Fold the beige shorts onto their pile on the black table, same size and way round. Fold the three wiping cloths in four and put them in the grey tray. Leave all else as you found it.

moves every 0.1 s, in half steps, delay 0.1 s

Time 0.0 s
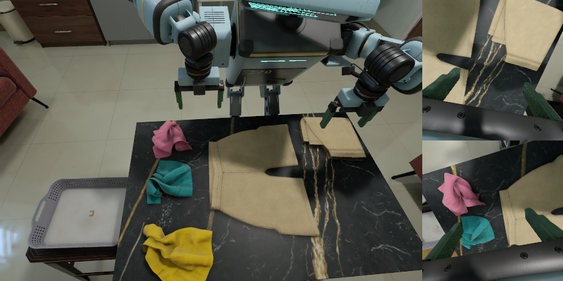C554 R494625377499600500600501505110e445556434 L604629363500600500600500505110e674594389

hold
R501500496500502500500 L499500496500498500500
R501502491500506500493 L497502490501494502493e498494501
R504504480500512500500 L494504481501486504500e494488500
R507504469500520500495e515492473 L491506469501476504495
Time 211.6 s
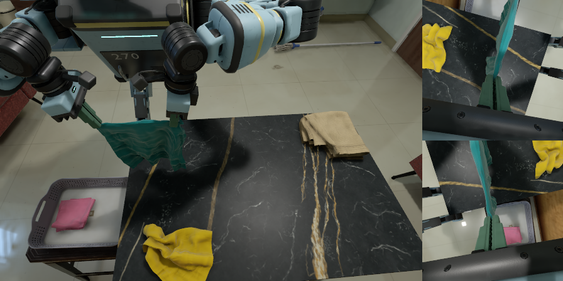C554 R431610344521598502507500400002e349584361 L478610348478598498493500600003e556562390

R502500501499500498500
hold
R500500500
hold
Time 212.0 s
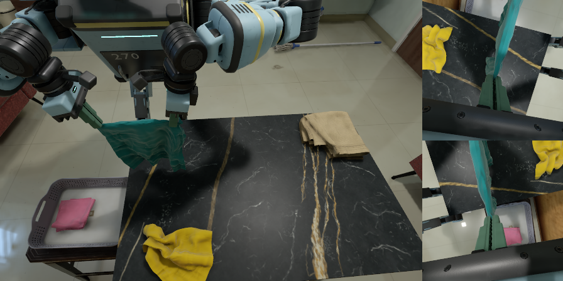C554 R431610344522598501507500400002e349584361 L478610348478598498493500600003e556562390

hold
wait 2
B496502500
B486507500
B474514500
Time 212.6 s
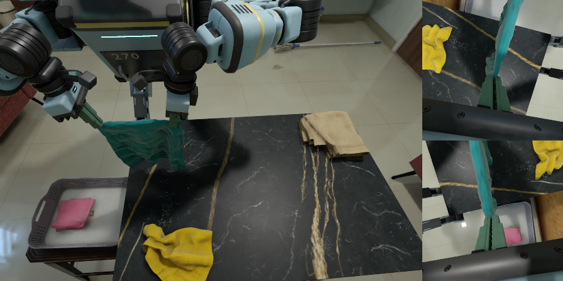C554 R432611346522597502507500400002e350584363 L479611349478598499493500600003e556562392

B462520501
B453524501
B447527501
B445528500
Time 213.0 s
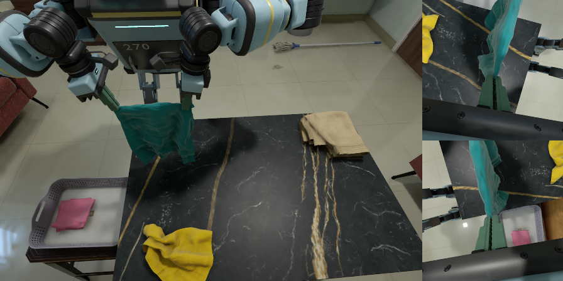C554 R441610366522598501508500400002e359584382 L488610370478598498493500600003e565562412

B447527500
B451525501
B457522501
B466518500
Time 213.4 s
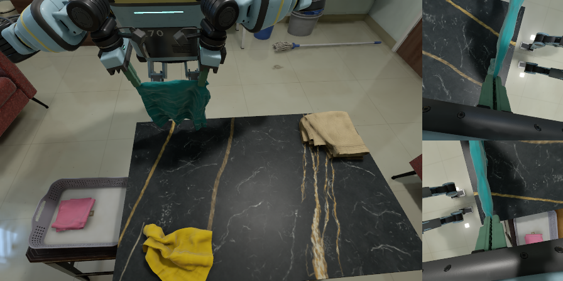C554 R451610389522598501508499400002e368584404 L498610392478597498492501600003e575562435

B478512500
B491505500
hold
R496504493502500499500
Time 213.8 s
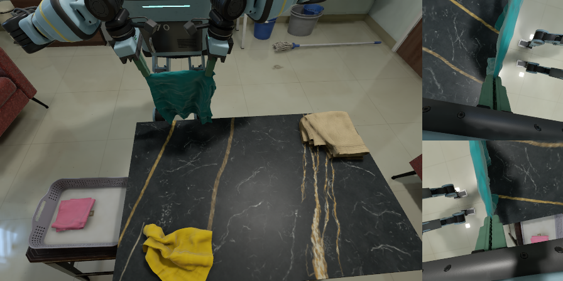C554 R453610395522598501508499400002e371584411 L500610398478597498492501600003e578562441

R499500498
hold
hold
hold
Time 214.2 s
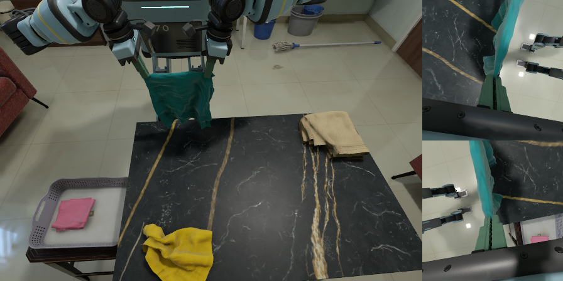C554 R453610394522598502508500400002e371584410 L500610398478598498493500600003e577562440

hold
hold
hold
R500498500 L500502500499500502500
